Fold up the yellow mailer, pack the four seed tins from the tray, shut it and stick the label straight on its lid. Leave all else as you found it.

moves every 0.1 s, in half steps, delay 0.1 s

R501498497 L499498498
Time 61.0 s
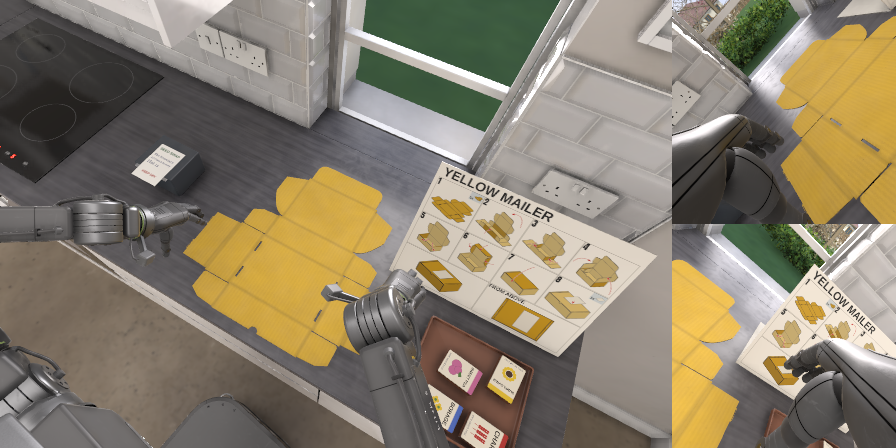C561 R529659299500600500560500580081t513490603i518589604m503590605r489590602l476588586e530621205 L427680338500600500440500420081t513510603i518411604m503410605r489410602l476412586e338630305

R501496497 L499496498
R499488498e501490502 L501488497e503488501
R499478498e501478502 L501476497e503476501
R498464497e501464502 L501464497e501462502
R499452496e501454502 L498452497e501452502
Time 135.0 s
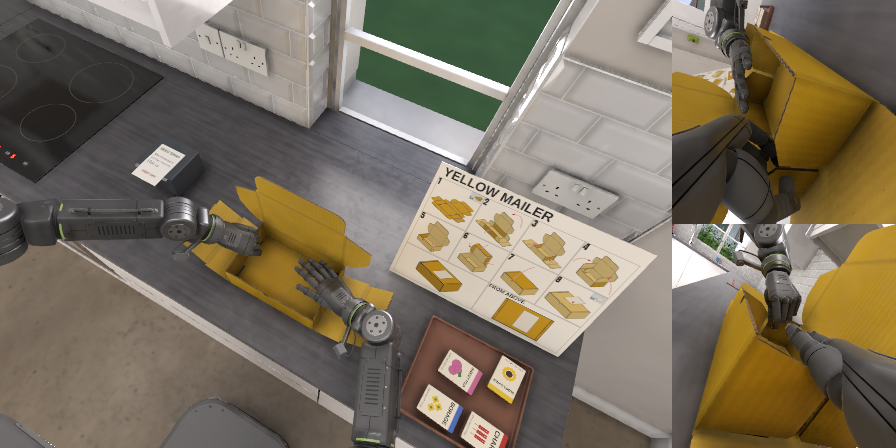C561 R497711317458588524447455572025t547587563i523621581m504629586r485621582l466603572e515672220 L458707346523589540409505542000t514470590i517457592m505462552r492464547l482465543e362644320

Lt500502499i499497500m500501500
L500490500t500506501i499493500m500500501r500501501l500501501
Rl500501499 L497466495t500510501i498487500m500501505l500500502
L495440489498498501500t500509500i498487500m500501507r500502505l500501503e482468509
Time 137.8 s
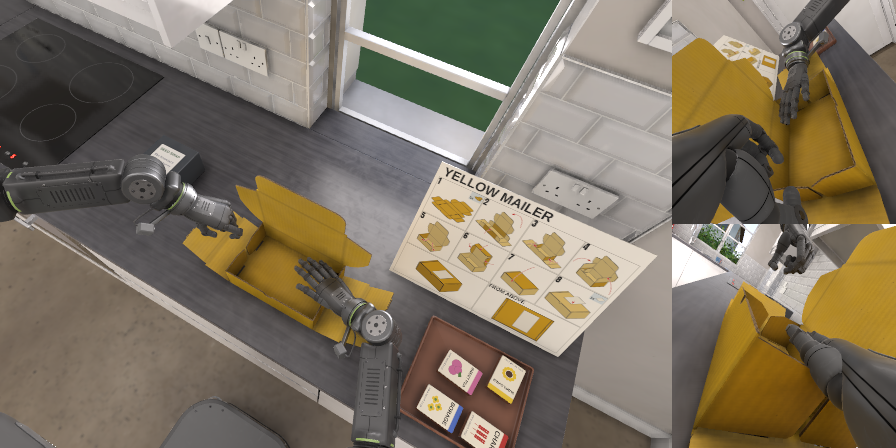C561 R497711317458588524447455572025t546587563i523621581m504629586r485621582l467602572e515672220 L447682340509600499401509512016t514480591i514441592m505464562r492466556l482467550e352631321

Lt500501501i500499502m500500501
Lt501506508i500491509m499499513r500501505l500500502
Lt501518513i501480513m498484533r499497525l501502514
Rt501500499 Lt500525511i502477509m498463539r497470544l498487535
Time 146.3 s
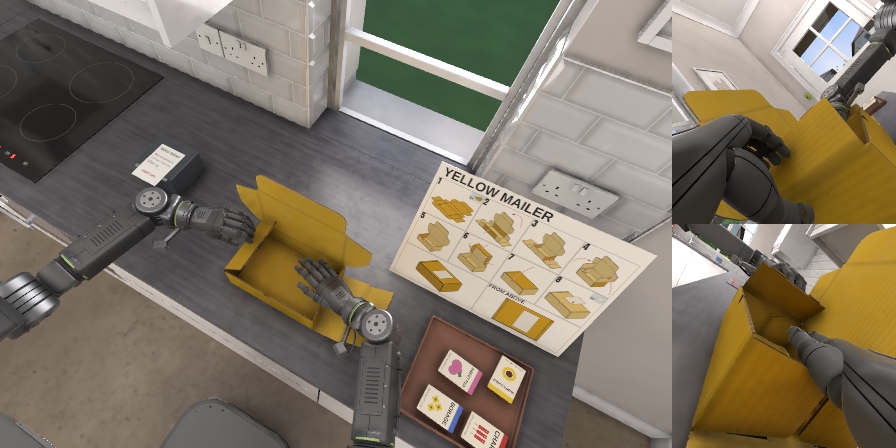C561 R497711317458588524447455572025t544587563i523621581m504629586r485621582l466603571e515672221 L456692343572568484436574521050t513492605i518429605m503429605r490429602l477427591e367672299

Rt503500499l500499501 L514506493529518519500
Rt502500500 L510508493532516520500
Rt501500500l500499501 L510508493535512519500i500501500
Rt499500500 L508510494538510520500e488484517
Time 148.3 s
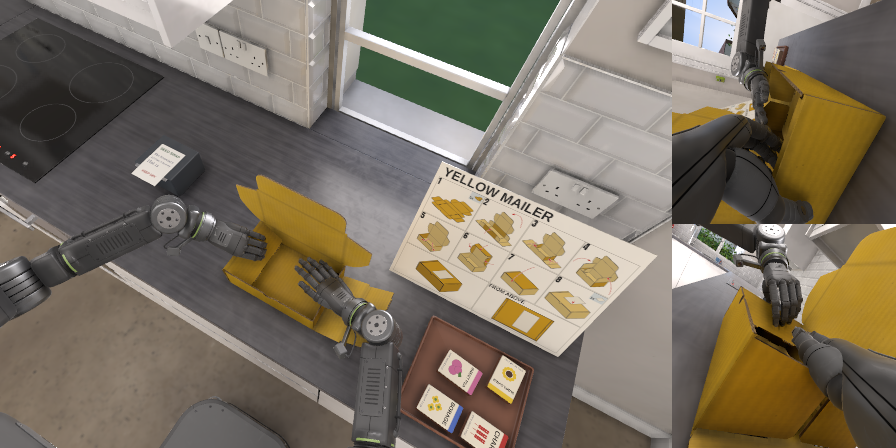C561 R497711317458587524447455572023t540589562i523621581m504629586r485621582l467603572e515672220 L459702343541583538418515555041t513487604i518430605m503437605r490438602l477438592e360668302

L500532504539478513500t500494499i500506500m500503500r500502500l500501500
L499532503538478511500t500496500r500503500l500502500
Rt501499500 L497522504529484506500t500496500i500505500m500503500r500503500l500503500
Rt500499500 L495512503t500496500i500505500m500504500r500503500l500503500
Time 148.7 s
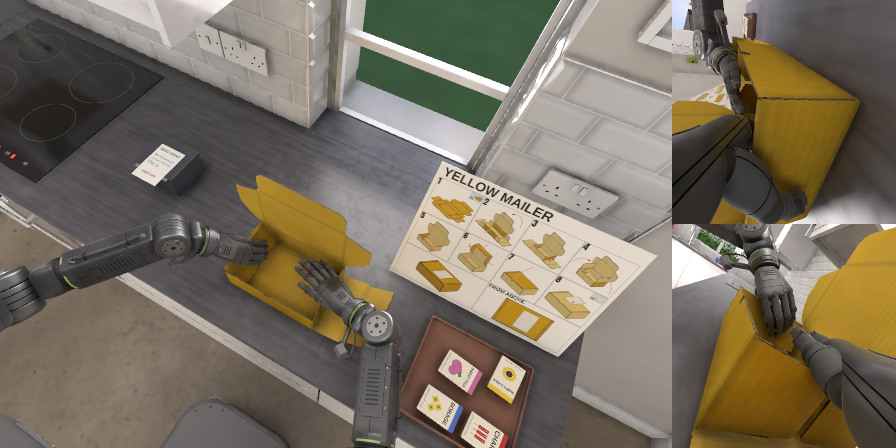C561 R497711317458587524447455572023t541589563i523621581m504629586r485621582l466603572e515672220 L459707344529575560411498546030t513479604i517435605m503439605r490441602l477438592e359671298

Rt502498500l501500500 L495504503t500495499i500505500l500503500
Rt503498501 L495500503t501494499i500506500m500505500r500503500l500503500
Lt501494499i500507499m500506499r500503500l500503500
Rt503499500 L495498504t500494499i500508499m500507499r500503500l500503500
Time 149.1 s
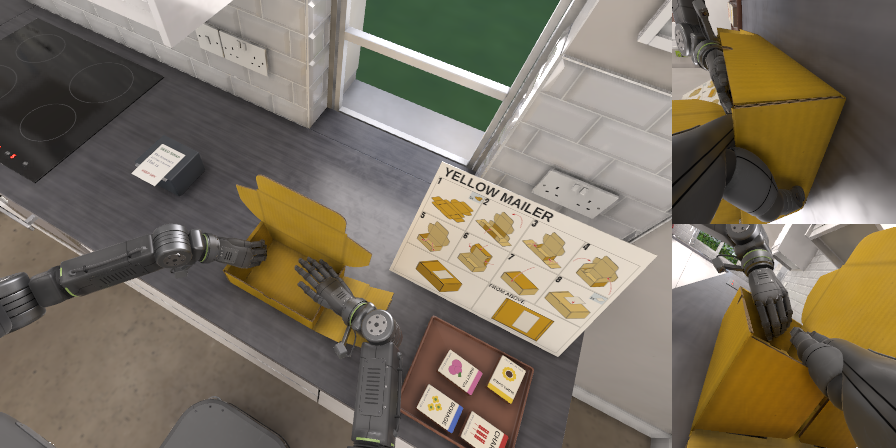C561 R497711317458587524448455572024t542588563i523621581m504629586r485621582l467603571e515672220 L458707345528572564410496544023t513475603i518437606m503441605r490444602l477442592e359672297

Rt503499500 Lt500493498i500510498m500508498r500503500
Rt502500499 L497496504t500492498m500508498r500502499l500502500
Rt503499500 L497494504t501491498i499510498m500509498r500503499
Rt502500500 Lt501490497i499511498
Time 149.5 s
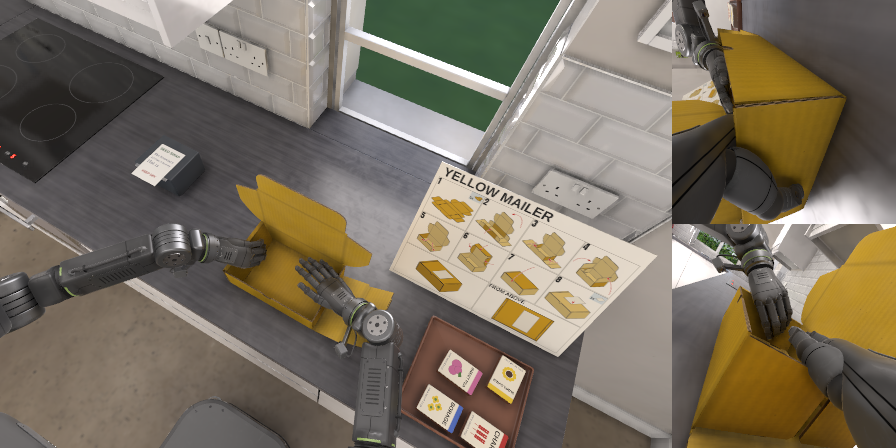C561 R497711317458587524448455572024t543588562i523621581m504629586r485621582l467603571e515672220 L458707344528572564410496544021t513474603i518438605m503442605r490445602l477445592e359671298

Rl499500500 Lt501488496m501509497
Rt500500499
Rt498501499 Lt501486495i500512497
hold
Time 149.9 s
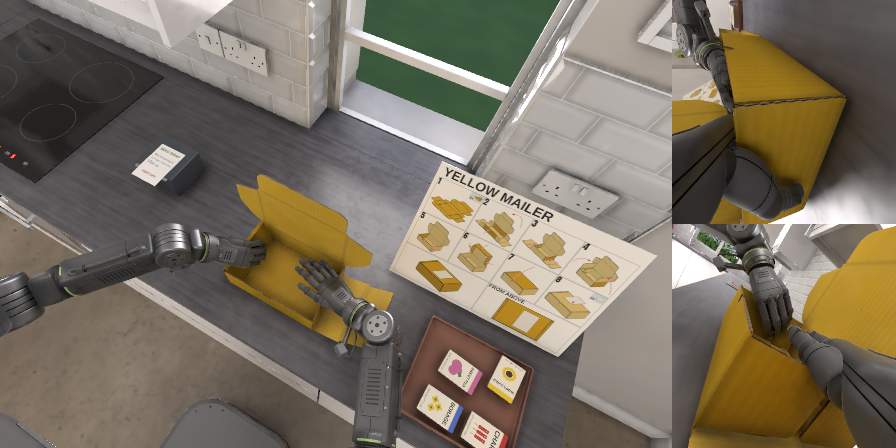C561 R497711317458587524448455572024t544588562i523621581m504629586r485621582l466603571e515672220 L458707345528572564410496544020t513473603i517439605m504442606r489446602l477445592e359671298

Rt502499500 Lt501485494i500513496m500510496
Rt501500500 Lt501484494r500503499
Lt501483493i499513496m500511496
Rt501499500 L497502504t501481493i499514497m500511497l500501500
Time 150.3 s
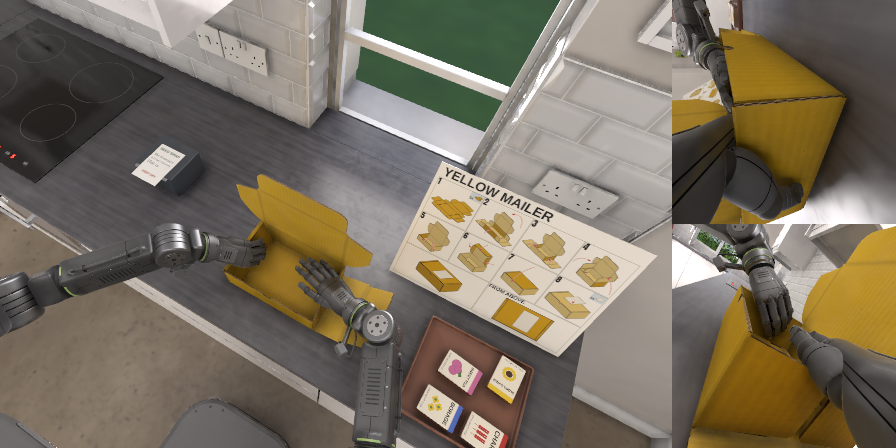C561 R497711317458587524448455572024t543588562i523621581m504629586r485621582l466603571e515672220 L458707345528572564410495544018t514472603i518441605m504443605r489446602l477445592e359671298

Rt499500500 L498508501t501480492m500511496
L498514501i500514497r501503499l500502500
Rt502499501l500499501 L498518501m501511496l500502500
Rt502499501 L498522501t502481493
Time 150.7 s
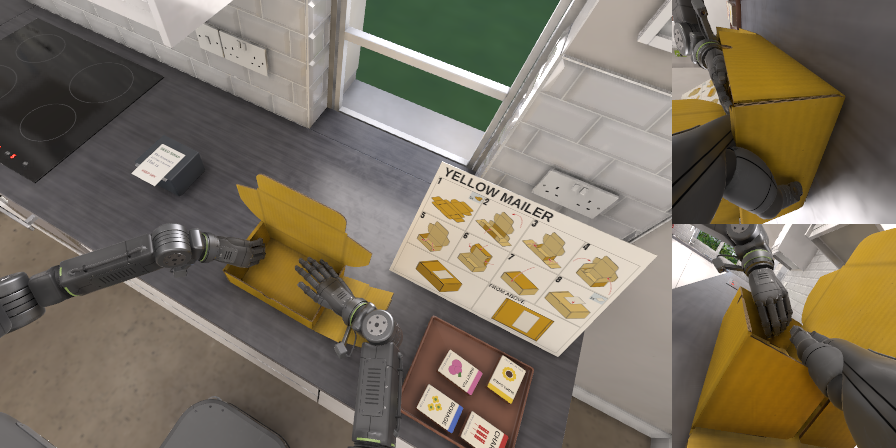C561 R497711317458587524448455572023t542589562i523621581m504629586r485621582l466603571e515672220 L458708345528572564410495544015t513471603i518443605m503445605r490447601l477447592e359672297

Rt501499501 L498528501i499512497r500501500
Rl501500500 L496530502m500508498
hold
Rt501500500
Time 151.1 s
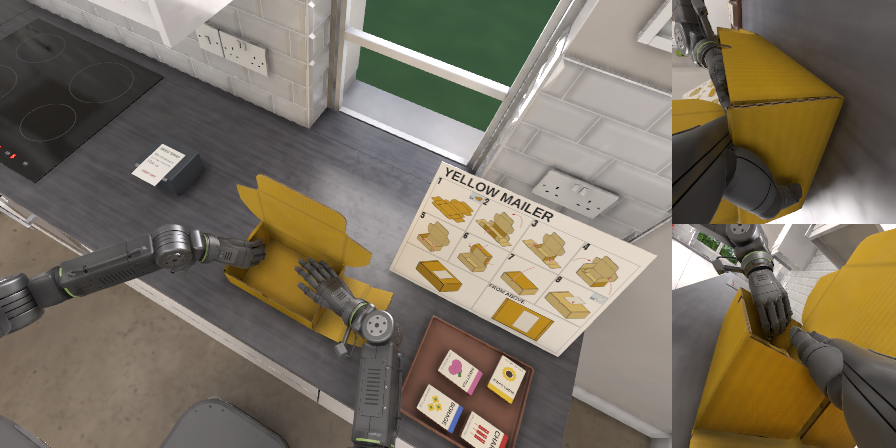C561 R497711317457587524448455572024t542588563i523621581m504629586r485621582l467603572e515672221 L458708345528572564410496544015t512472603i517444605m503446605r490447601l477448592e359671298

Rt502499500 L497528504t503481493r500502500
Rt501500500
Rl499500500
Rt501500500 L497526504t504477490i500513495m501509497r500503499
Rt500500499 L499516503t505471486i500517494m501511496r500504499
L501506502t506471485
L499496503t506470485
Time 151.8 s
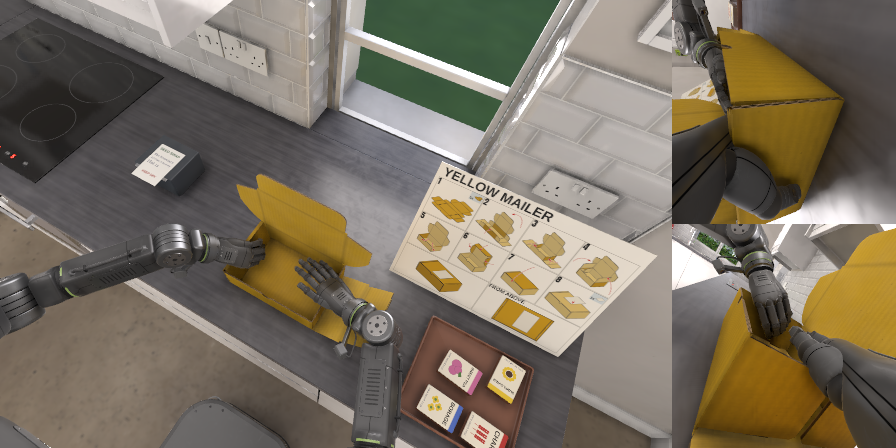C561 R497711317457587524448455572023t542588562i523621581m504629586r485621582l466603572e515672221 L458708345527573563410496544015t511472603i516444605m503446605r489448602l477448592e359671298

Rt503499500 L497488504
L499486503
Rt504499501 L500484500t504473485r501504499
Rt502499501l500501500 Lt503474486i500512495r501504499
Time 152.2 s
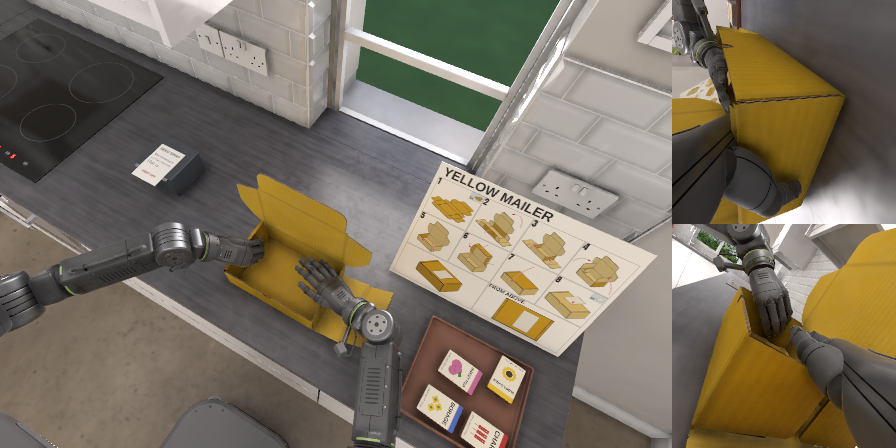C561 R497711317458587524448455572024t544588562i523621581m504629586r485621582l466603572e515672220 L457707345526573564410494543008t513469603i517449604m504449604r489449602l477448592e359671298

L499490498
Rt499500500 L499496498t502474486r500504498
Lt503471484i500513495m500510496r500504498l500504500
hold
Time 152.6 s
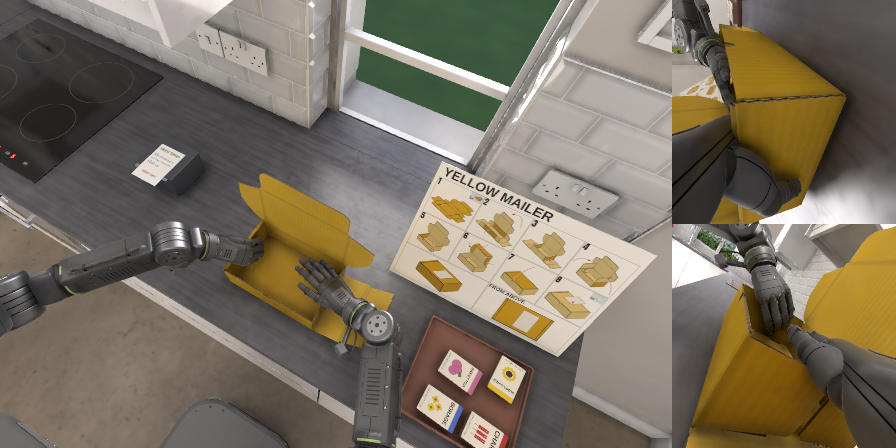C561 R497711317458587524448455572024t544588562i523621581m504629586r485621582l466604571e515672220 L457706345525572564410494543007t513469603i517450603m504450604r490450601l477448592e359671298

Rt501499500 Li500512496m500510497
Rt498501500 Lt502471484r500503499
Rt502499500 Li500510496l501502499
Rt498501500
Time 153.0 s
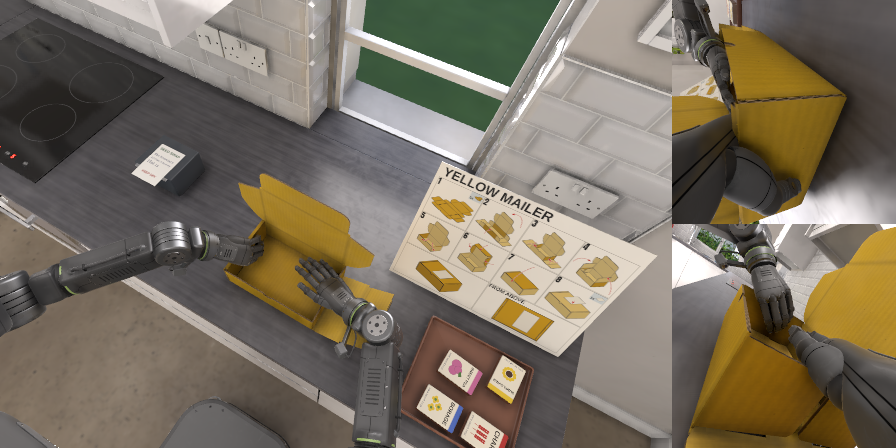C561 R497711317458587524448455572024t543588562i523621581m504629586r485621582l466604571e515672220 L457706345526572564410494543004t513468603i517452604m503451605r490451601l477451591e359671298

Rt501500500
Rt502499501 L499504498t501474487i500508497m501508496l501501500
Rt501500500 L499514498t500477488i500507497m501507496
Rt499500500 L499522498t500478490i500506498m501507497
Rt499500500l500499500 L499524498t499479490i500505498m500506497r500502500
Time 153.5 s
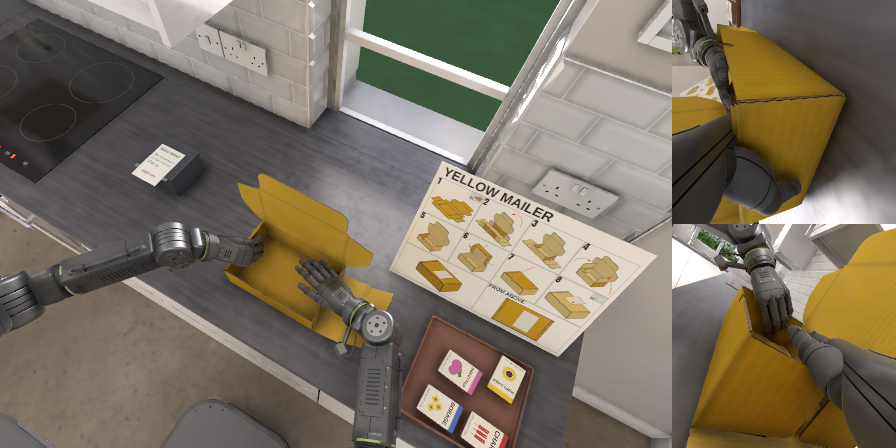C561 R497711317458587524447455572024t544588562i523621581m504629586r485621582l466604571e515672220 L457707345526572564410494543005t513469603i517452604m504451605r490451601l478452592e359671298

Rt499500500 L501524497t499480491
L499530498i500504499
Rt502499500l500499500 L499532498t504480492i500506498
Rt501500500l500500499
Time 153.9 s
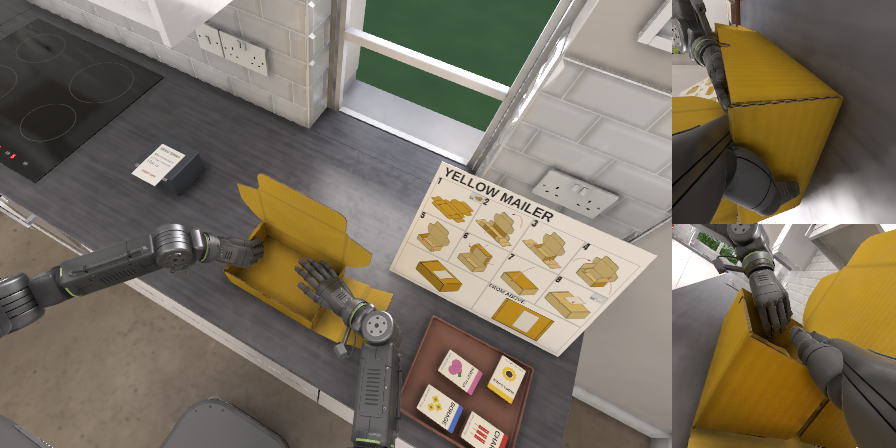C561 R497711317457587524448455572024t542588562i523621581m504629586r485621582l467603571e515672221 L457708345526573564410495543005t511469603i517452604m503452604r490451602l478452592e359671298

Rt502499500l500500501 Lt504481492m501505498
Rt501500500l500501500 Ll499500500
hold
Rt502499501l500499501
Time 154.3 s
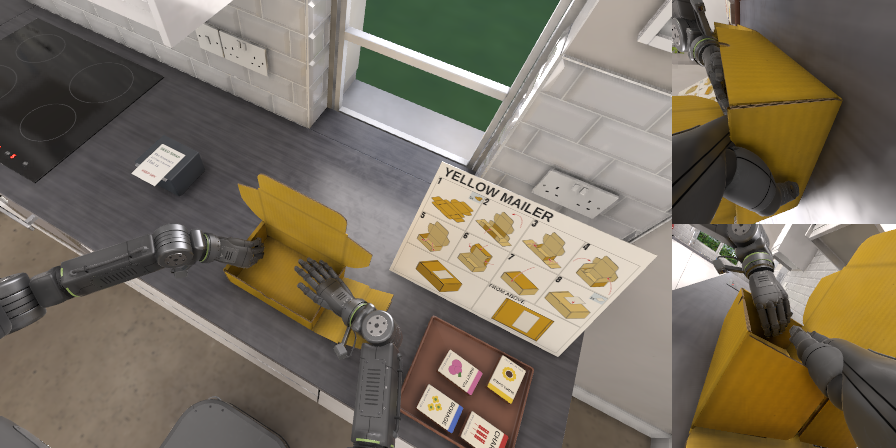C561 R497711317458587524448455572024t543588562i523621581m504629586r485621582l467603571e515672221 L457708345526573563410495543005t510469603i517452604m504452604r490451602l477452592e360672298

Rt500500501 Ll500501500
R499500503 L500520500
R499488503502502499500t499500500 L502512499
R505460496505504491500 L504508498504500500500
R512432483507510481500t501500500l500501500 L502506499
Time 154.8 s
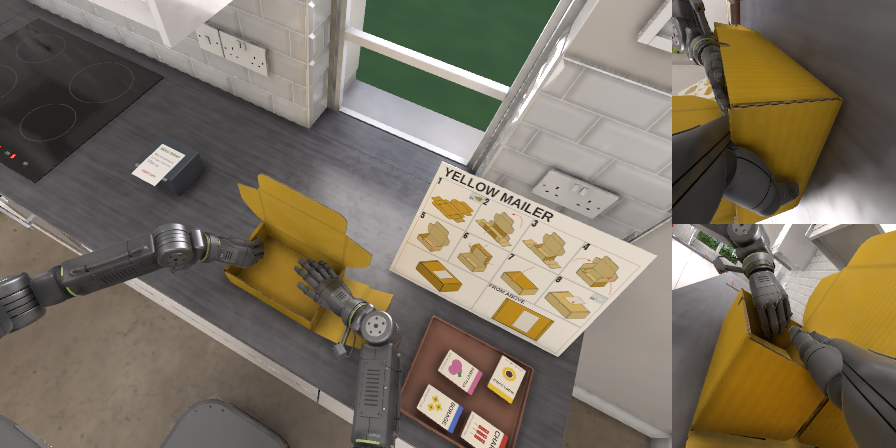C561 R497709317459588525448455572024t542588563i523621581m504629586r485621582l467602572e516672219 L458708345525573563410494543005t510469603i517452604m504452604r490451602l477452592e360672298

R526416461502518472500t503500500
R538416445494526469500t503499500
R552424436487532473500t502499500l500500499
R565432436484536476500
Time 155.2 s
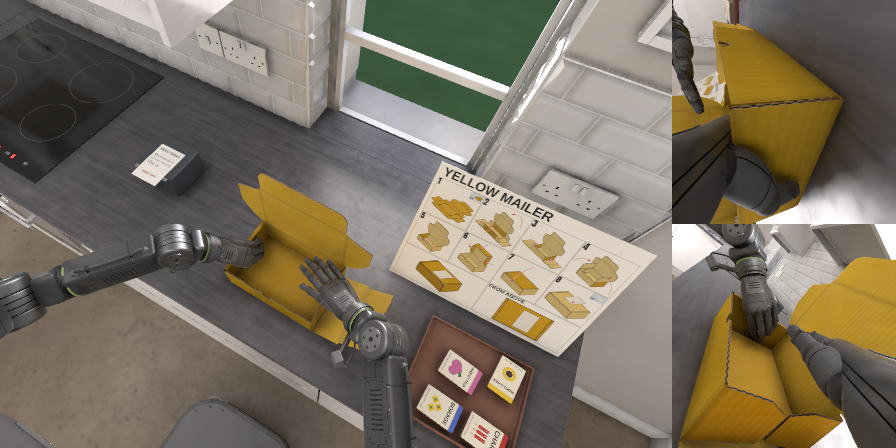C561 R503696309478594527451465580025t547587563i523621581m504629586r485621582l467603572e526666206 L458708345525573564410494543005t511469603i517452604m504452605r490451602l477452592e360672298

R578444437481540483500t502500500
R590454438478540486500t499501500
R598460441478542491500t501500500l500501498
R597466443479540492500t499500500
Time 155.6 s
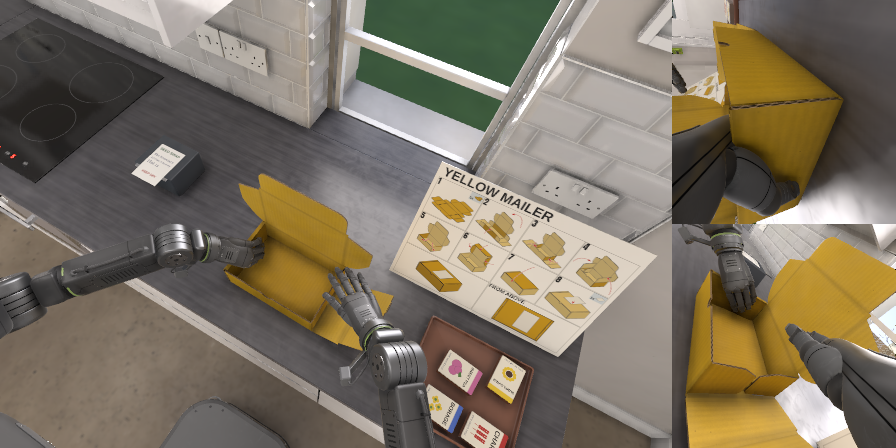C561 R518687299493598519469479593025t547587563i523621581m504629586r485621582l467602573e533656196 L458708345525573564410494543005t511469603i517452604m504452605r490451602l477452592e360672298

R570476461484530494500
R536488479
hold
Rt501500500
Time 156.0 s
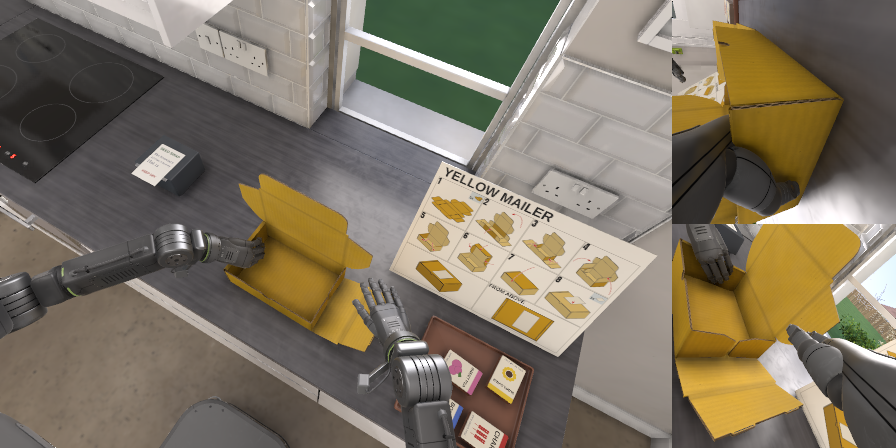C561 R527684293497599513481486597025t546587563i523621581m504629586r485621582l467602574e536652192 L458708345525573564410494543005t511469603i517452604m504452605r490451602l477452592e360672298

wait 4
R497500499
hold
hold
R499500498
hold
hold
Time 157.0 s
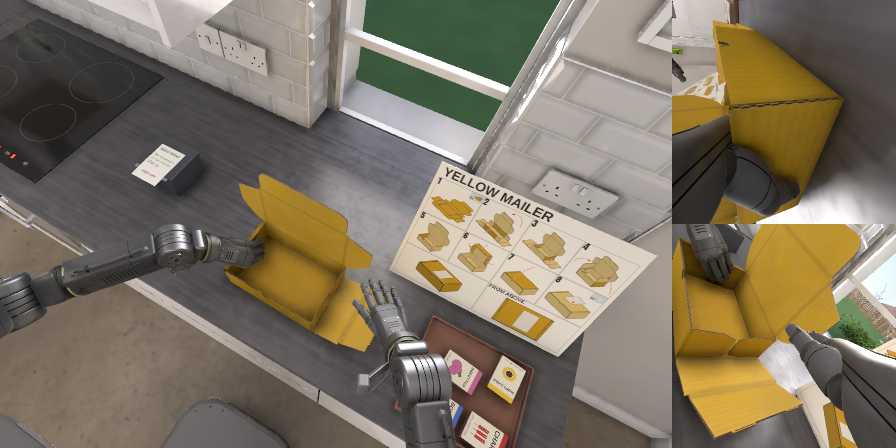C561 R527684293497599513481487597025t547587563i523621581m504629586r485621582l467602574e536652192 L458708345526573564410494543005t511469603i517452604m504452605r490451602l477452592e360672298

Rt502499501i499499502l500501498
Rt515484510i498492509m500495505r501499502
Rt517460525i497483515m500484512r502491508l501499501
Rt500436537i496477518m500470517r503486512l504495506
Rt464424533i497478514m500471513r503475516l507491508
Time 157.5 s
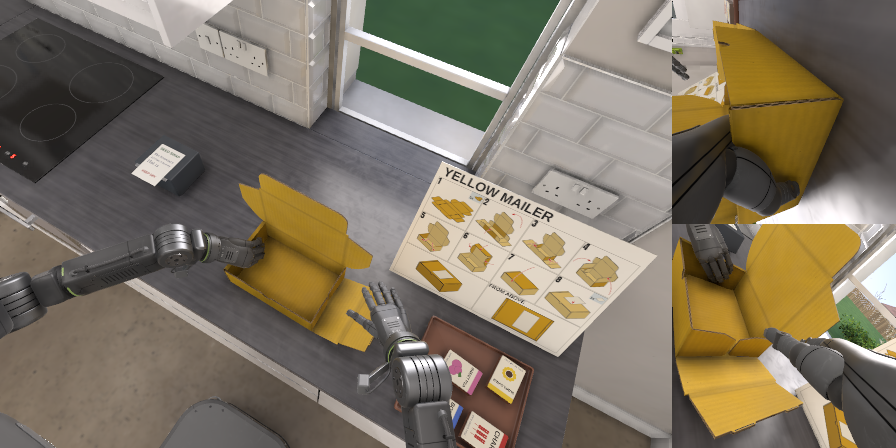C561 R527684293497599513481487597044t564552586i520605596m504612598r487613590l469599577e536652192 L458708345525573564410494543005t511469603i517452604m504452605r490451602l477452592e360672298

Rt454439518i498484508m500480507r502483510l507490508
Rt464463503m500489502r502486507
Rt484483497r501492503l503495503
Rt491493498
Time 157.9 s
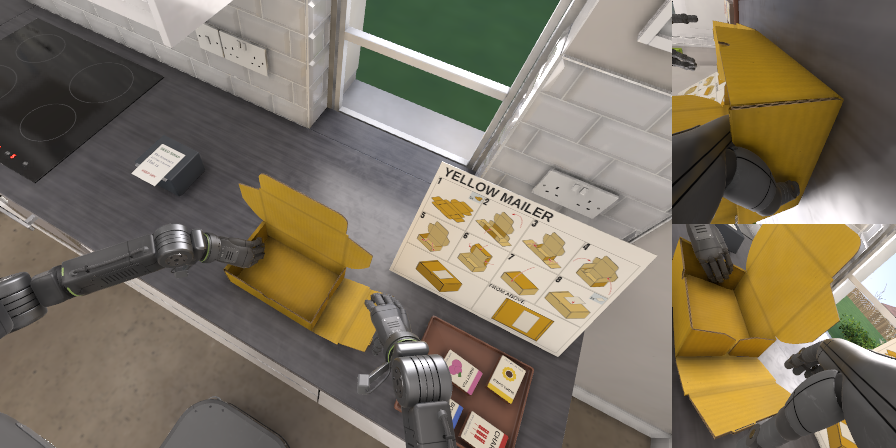C561 R527684293497599513481487597081t519492604i518589604m504591605r489593601l476589585e536652192 L458708345526573564410494543005t511469603i517452604m504452605r490451602l477452592e360672298

Rr500497501l501499501 Lt503482492r500502499
Rl501499501
hold
R506506484502506499500t499505501i500490501m500494500r500495500l500497502
